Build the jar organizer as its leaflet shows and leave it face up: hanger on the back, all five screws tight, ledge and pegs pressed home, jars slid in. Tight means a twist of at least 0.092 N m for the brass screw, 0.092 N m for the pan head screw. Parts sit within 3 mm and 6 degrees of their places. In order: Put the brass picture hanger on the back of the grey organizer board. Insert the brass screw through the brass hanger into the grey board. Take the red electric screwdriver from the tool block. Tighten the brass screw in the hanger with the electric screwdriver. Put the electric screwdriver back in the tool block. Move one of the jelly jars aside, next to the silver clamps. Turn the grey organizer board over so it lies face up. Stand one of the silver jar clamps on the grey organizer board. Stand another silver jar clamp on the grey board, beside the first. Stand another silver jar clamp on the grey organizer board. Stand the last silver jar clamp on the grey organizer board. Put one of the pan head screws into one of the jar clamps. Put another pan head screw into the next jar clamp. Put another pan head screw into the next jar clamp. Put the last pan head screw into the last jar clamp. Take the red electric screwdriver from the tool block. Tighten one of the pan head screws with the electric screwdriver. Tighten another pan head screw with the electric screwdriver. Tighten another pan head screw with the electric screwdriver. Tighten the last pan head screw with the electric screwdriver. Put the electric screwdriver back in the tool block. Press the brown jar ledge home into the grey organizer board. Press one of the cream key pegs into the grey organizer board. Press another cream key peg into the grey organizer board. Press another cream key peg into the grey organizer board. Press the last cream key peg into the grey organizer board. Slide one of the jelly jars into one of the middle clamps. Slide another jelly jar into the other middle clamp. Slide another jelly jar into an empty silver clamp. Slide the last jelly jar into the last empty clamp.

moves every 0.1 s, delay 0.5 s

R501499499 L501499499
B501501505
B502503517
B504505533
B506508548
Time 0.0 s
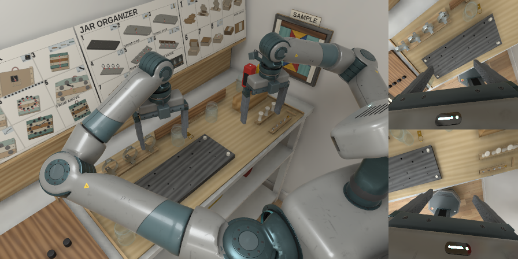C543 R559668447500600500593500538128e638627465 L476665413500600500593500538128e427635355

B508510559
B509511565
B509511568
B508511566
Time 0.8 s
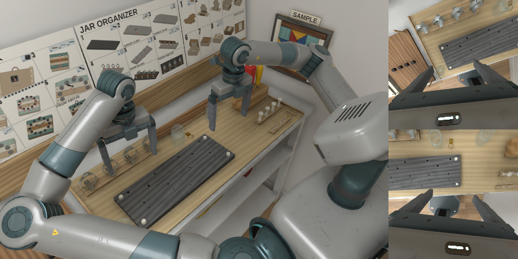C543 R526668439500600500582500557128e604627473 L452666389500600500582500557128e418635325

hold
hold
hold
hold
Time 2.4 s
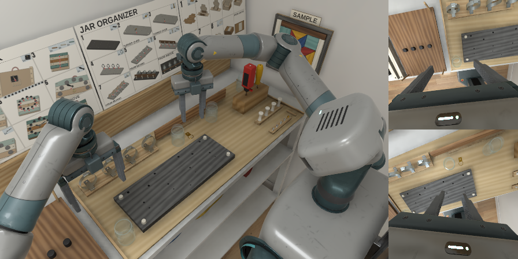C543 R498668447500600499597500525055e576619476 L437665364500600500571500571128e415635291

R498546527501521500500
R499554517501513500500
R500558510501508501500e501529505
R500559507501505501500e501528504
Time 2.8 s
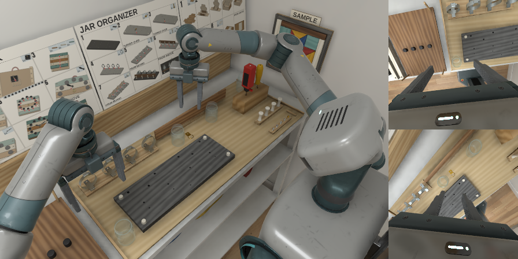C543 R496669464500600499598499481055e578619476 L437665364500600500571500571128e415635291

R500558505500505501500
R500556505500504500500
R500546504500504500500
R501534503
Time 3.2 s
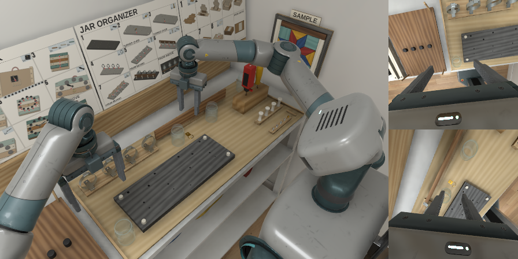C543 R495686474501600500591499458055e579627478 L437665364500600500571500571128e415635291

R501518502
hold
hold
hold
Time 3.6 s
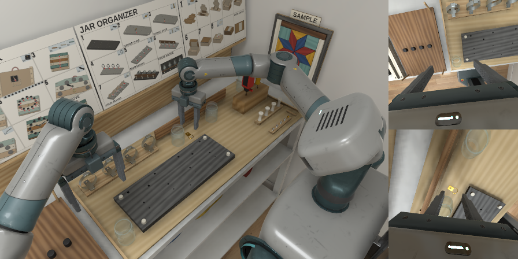C543 R494707476501600500588499452055e580637480 L437665364500600500571500571128e415635291

hold
hold
R501498499
R501497498
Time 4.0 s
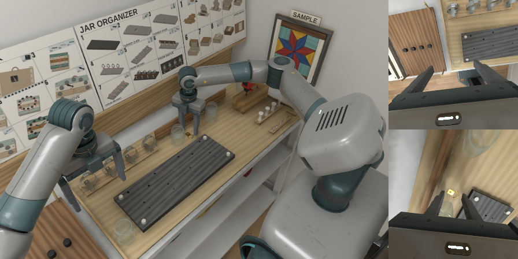C543 R495714477501600500587499451055e579642480 L437665364500600500571500571128e415635291

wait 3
R501507500500501501500
R501515500500502501500
R501519500
R501516500
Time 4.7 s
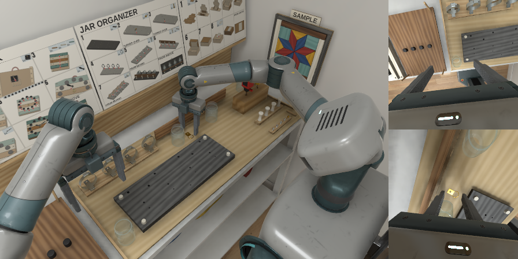C543 R494713476500600500587500451055e579642480 L437665364500600500571500571128e415635291

R501509499
hold
hold
R501501499500500500497
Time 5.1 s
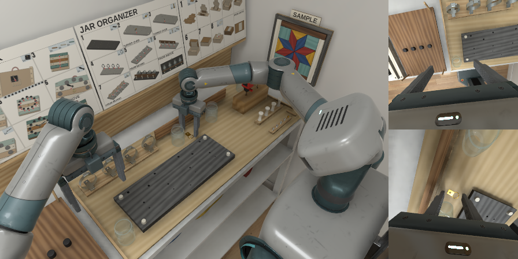C543 R494717477500600500586500450055e580643480 L437665364500600500571500571128e415635291

hold
hold
R500501500500500500497
hold
R500501500500500500497
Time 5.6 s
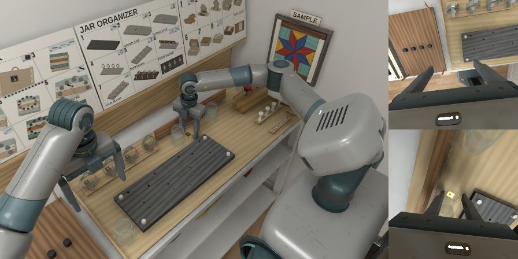C543 R494720477500600500586500449055e580645480 L437665364500600500571500571128e415635291

L501499500
R501501499500500500497
hold
R501501499500500500497
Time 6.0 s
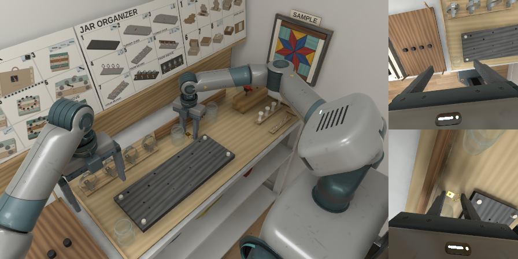C543 R495720476500600500586500449049e579645480 L437665364500600500571500571128e415635291

hold
hold
R501491500500500500496
R501480500500500500508
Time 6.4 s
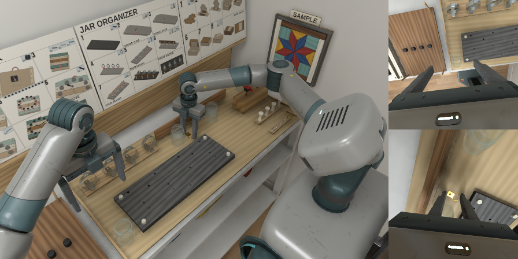C543 R494720477500600500586500449044e579645480 L437665364500600500571500571128e415635291

R501465500
R501456498
R501448497
R502445494
R502452480500499500500
R503464464e497479497
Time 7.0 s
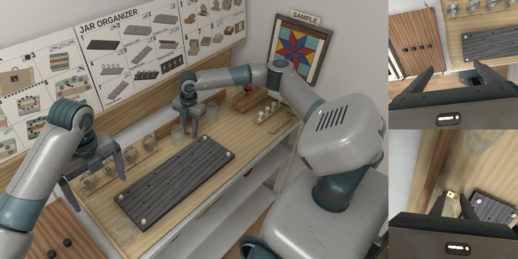C543 R494717477500600500586500449043e579644480 L437665364500600500571500571128e415635291

R503484450500498500500
R503498444500498500500
R503509441499497499500
R504512441499497499500
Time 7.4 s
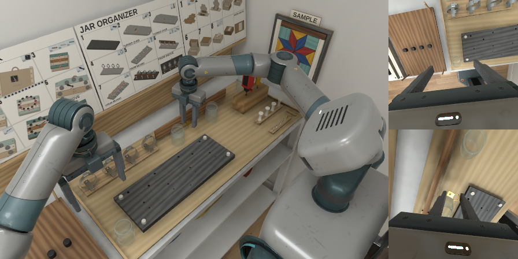C543 R494700476500600500586500449043e580636480 L437665364500600500571500571128e415635291

R504512440499497500500
R504512440
R504512440499498500500e475504492
R504512440499498500500e472503490
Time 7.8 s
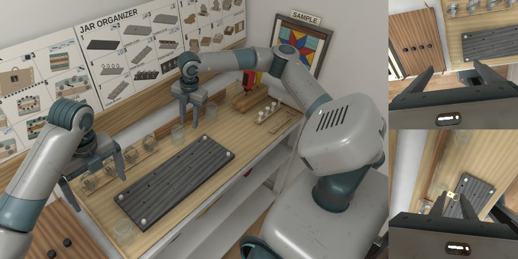C543 R495692460499600501587501451043e579630479 L437665364500600500571500571128e415635291

R503512440499497500500e470504489
R503512442499497500500e468504487
R503514447
R503517455499498500500
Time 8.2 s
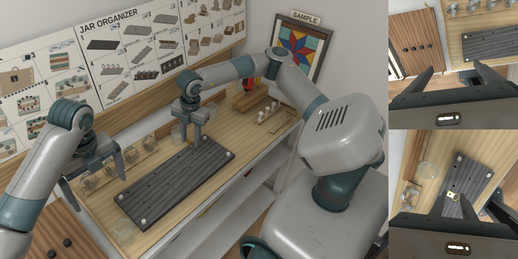C543 R497696439500600501589501454043e573631477 L437665364500600500571500571128e415635291

R503520471
R502520486
R502514496
hold
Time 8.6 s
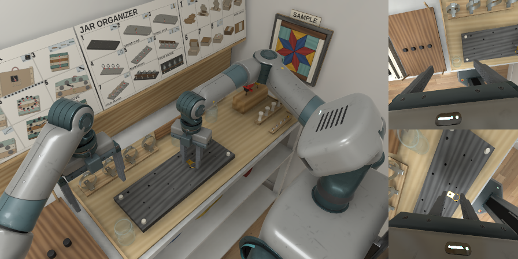C543 R498701418500600501590500457043e562632473 L437665364500600500571500571128e415635291

hold
hold
R502506500
R502511500500499500500
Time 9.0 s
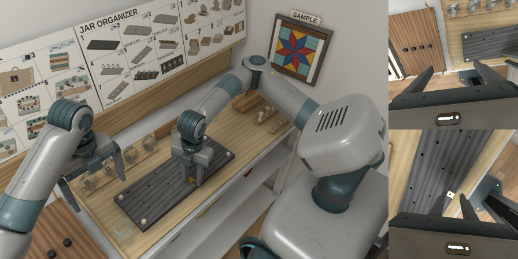C543 R498708405500600500591500458043e554636469 L437665364500600500571500571128e415635291

R502514500
R502511500
R502507500
hold
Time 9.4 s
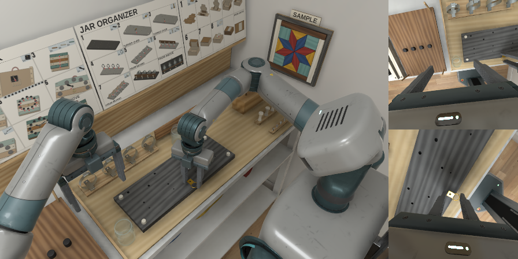C543 R498710405500600500591500458043e554637469 L437665364500600500571500571128e415635291

hold
hold
R501500500500500500514
R501500500500500500512
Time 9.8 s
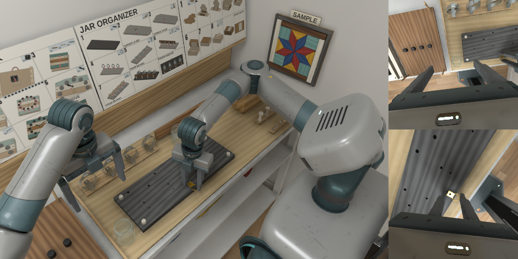C543 R499714405500600500591500459043e554640469 L437665364500600500571500571128e415635291

hold
hold
R501499500
R501490500
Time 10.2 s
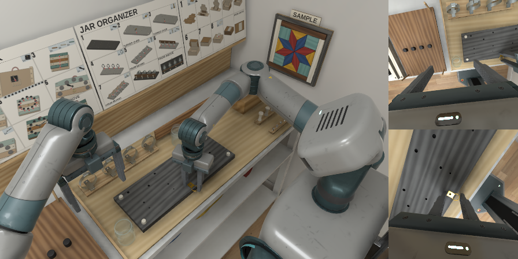C543 R499715405500600500591500459043e554641469 L437665364500600500571500571128e415635291

R503480501500499500500
R511474508500497500500
R522477517500494500500
R534485529500490500500
R543493537500487500465
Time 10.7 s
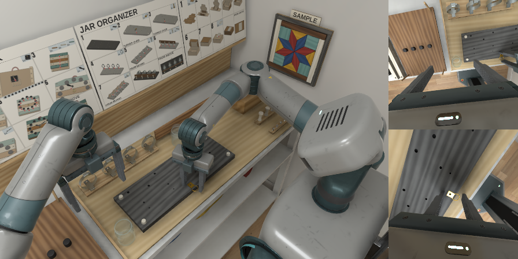C543 R499715405500600500591500459055e554641469 L437665364500600500571500571128e415635291

R548497541500486500500e564500522
R549499541500485500500e566500518
R549499541500485499500
R549499541500485499500
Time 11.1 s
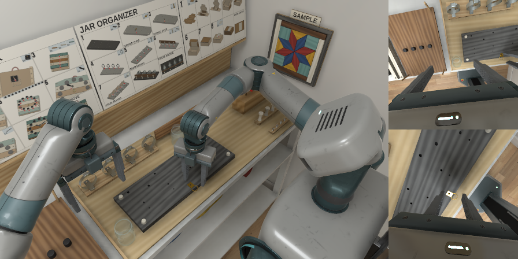C543 R502707408500600500593500462055e558636471 L437665364500600500571500571128e415635291

R549499542500486499500
R548499542501486500500
R548499541501486500500e569503497
R548498541501485499500e569503494
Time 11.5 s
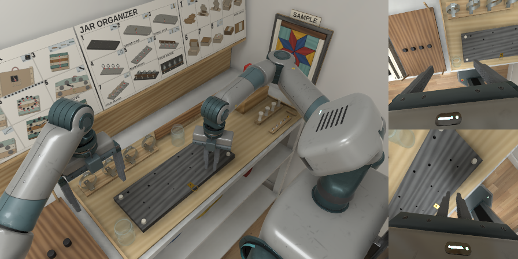C543 R517706422499600500598501479020e580636480 L437665364500600500571500571128e415635291

R549498541500485499500e567503489
R549499541500485499500e566505486
R549499541501485499500e563505483
R548499541501485499500e557505481
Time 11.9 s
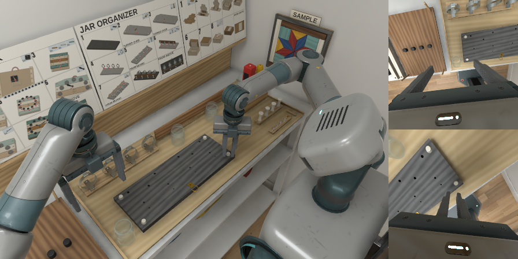C543 R535706438499600499600501497020e607638483 L437665364500600500571500571128e415635291

R548498541501485500500e552505478
R547498541501485500500e548505477
R548499541501485500500e544504476
R548499541501486499500
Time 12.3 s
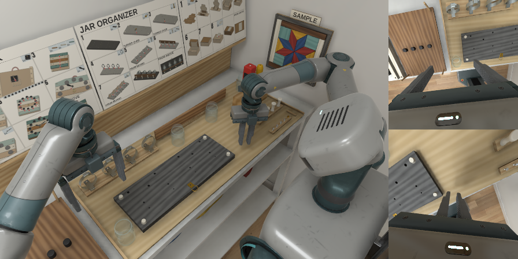C543 R552705453499600499599501516020e633639480 L437665364500600500571500571128e415635291

R548498541501486499500
R548498541501485499500
R548498541501485500500
R548498541501485500500
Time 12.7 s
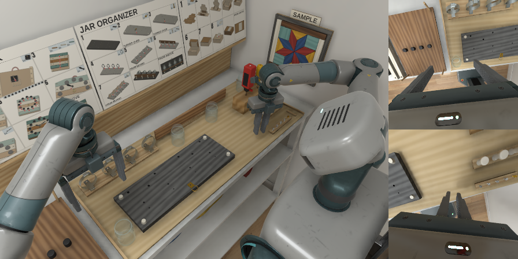C543 R569705469499600499594501534020e654641472 L437665364500600500571500571128e415635291

R548499540501485499500
R545500538501486499500
R533506528501490499500
R520511517501494499500
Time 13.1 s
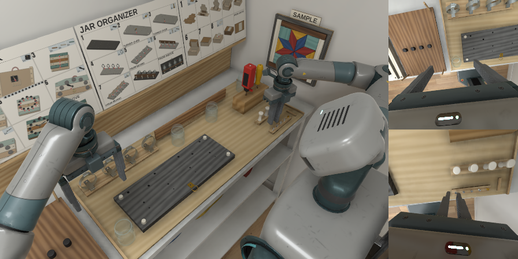C543 R586705484500600499586501551020e669642464 L437665364500600500571500571128e415635291

R508510507501497499500
hold
hold
hold
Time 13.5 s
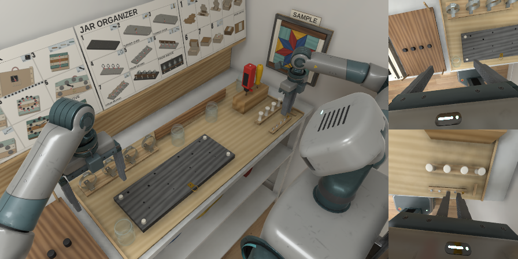C543 R603705499499600499575501566020e677643457 L437665364500600500571500571128e415635291

hold
hold
hold
R499499498
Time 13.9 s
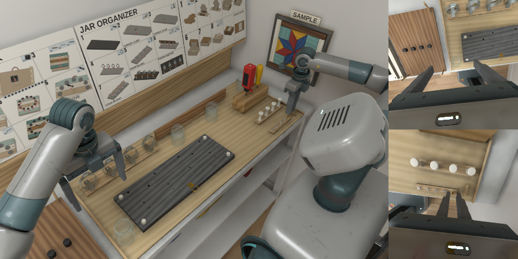C543 R608709504500600500571500570020e678643456 L437665364500600500571500571128e415635292

hold
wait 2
R501507498
R501515498
R501519498
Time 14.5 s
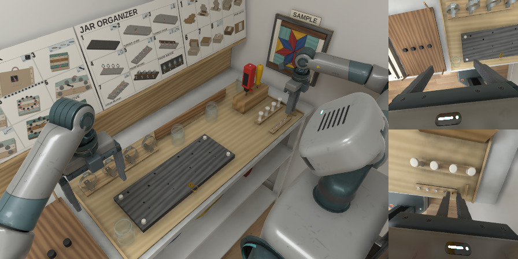C543 R608709504500600500571500570020e678643456 L437665364500600500571500571128e415635292

R500516498
R501510498
hold
hold
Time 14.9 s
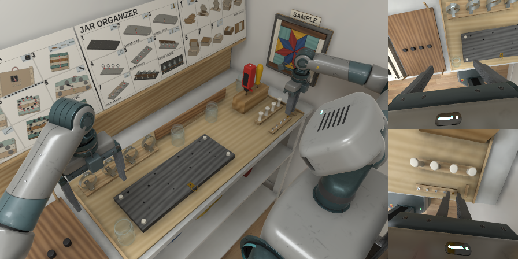C543 R608710504500600500571500570020e678643456 L437665364500600500571500571128e415635292

hold
R499498499500500500480
hold
hold
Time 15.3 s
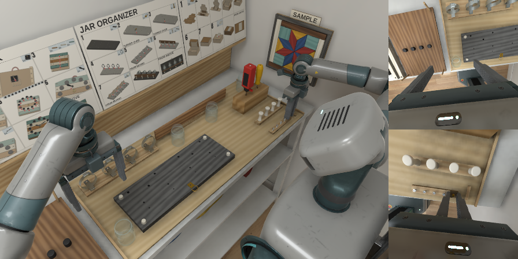C543 R608716504500600500571500570020e678644456 L437665364500600500571500571128e415635292

R500499499
hold
hold
R500493499
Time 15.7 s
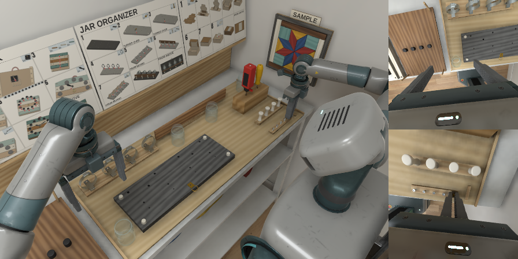C543 R608716504500600500571500570008e679644456 L437665364500600500571500571128e415635292

R500485499
R499475498
R495471495
R482475483
R467484471500500500500
R457491463
R453495459
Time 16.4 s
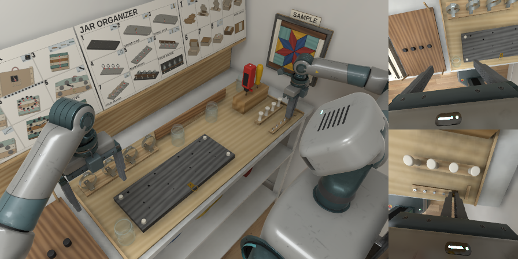C543 R608714504500600500571500570008e678644456 L437665364500600500571500571128e415635292

R452497458e474496521 Le501501501
R452498458e470494522
R452497458
R452497458
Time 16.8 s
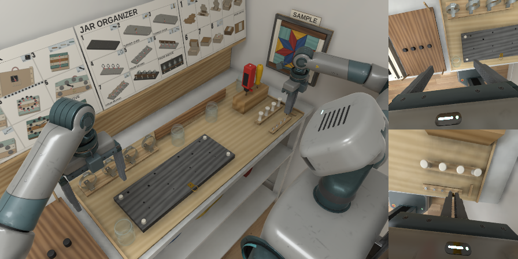C543 R603706499500600500571500570008e677643457 L437665364500600500571500571128e415635292

R452497458
R452498458
R452498458
R452497458e445494523
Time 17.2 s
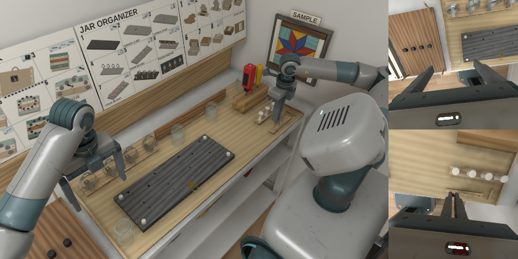C543 R586705484500600501571499570008e668642464 L437665364500600500571500571128e415635292

R452497458e442492521
R452497458e436492518
R452498459e434494515
R453497459e432495511
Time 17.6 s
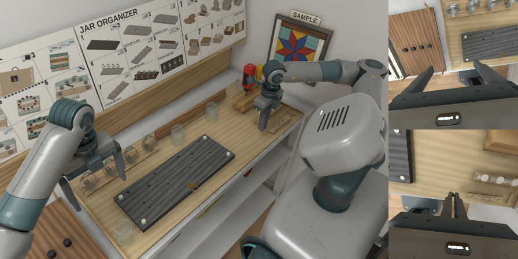C543 R568704469501600501571499570008e653640473 L437665364500600500571500571128e415635292

R453497459e431495507
R453497458e430494503
R452497458
R452498459
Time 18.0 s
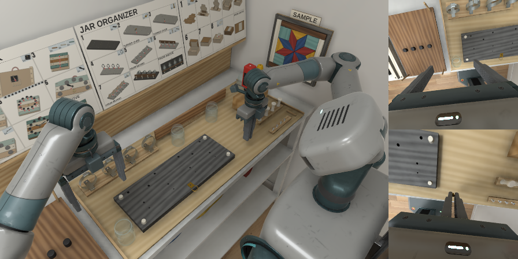C543 R551703454500600500571499570008e631638480 L437665364500600500571500571128e415635291

R453498459
R453498459
R453497459e434496482
R454498459e437496479
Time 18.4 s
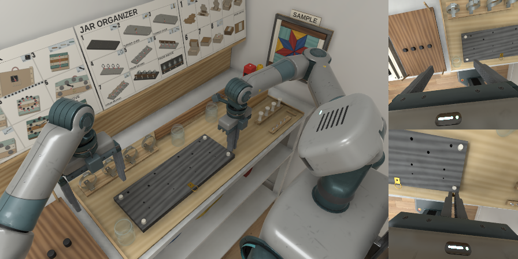C543 R534703439501600501571499570008e606635483 L437665364500600500571500571128e415635292

R456501462e442498477
R461505466
R474512477
R487517488
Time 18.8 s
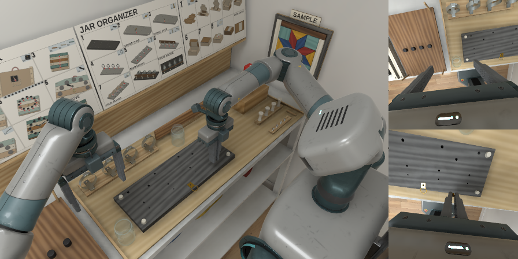C543 R516702424501600500571499570008e580634479 L437665364500600500571500571128e415635291

R497514496
R501507500
hold
hold
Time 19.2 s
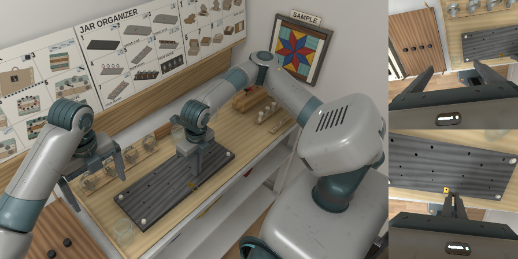C543 R500703410501600501571499570008e558633471 L437665364500600500571500571128e415635291

hold
hold
hold
R502500500
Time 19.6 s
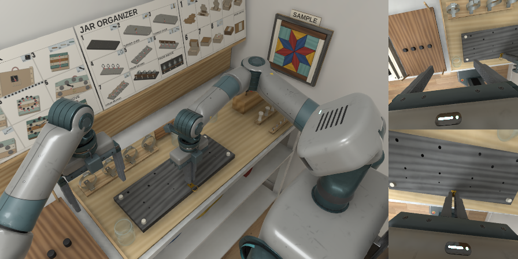C543 R496707407500600500571500570008e554636469 L437665364500600500571500571128e415635291

R503500501
hold
hold
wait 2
R501501499
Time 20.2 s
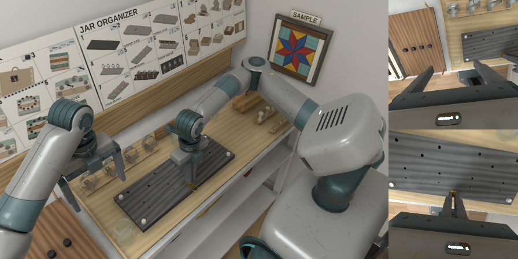C543 R496708407500600500571500570008e554636469 L437665364500600500571500571128e415635291

R501503499
R501505499
R501506500
R502507500
R502506500
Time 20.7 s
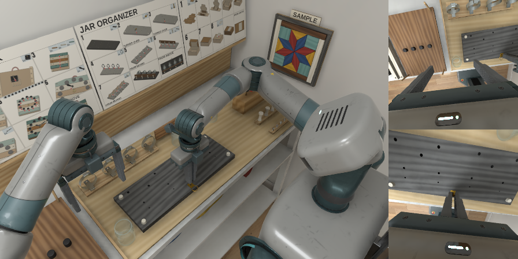C543 R497708407500600500571500570008e554636469 L437665364500600500571500571128e415635291

R501506500
R501499500
hold
hold
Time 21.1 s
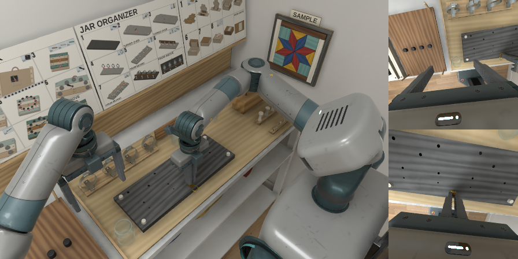C543 R497710407500600500571500570008e554638469 L437665364500600500571500571128e415635291

hold
hold
hold
R502499499
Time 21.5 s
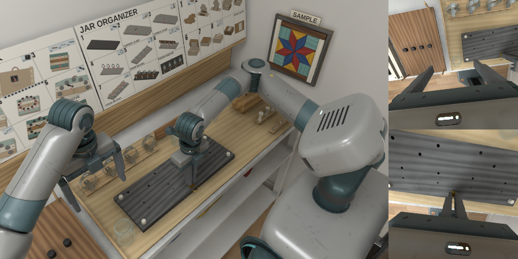C543 R497710407500600500571500570008e554638469 L437665364500600500571500571128e415635291

R502498499
hold
R501498499
R501500499
R501503500
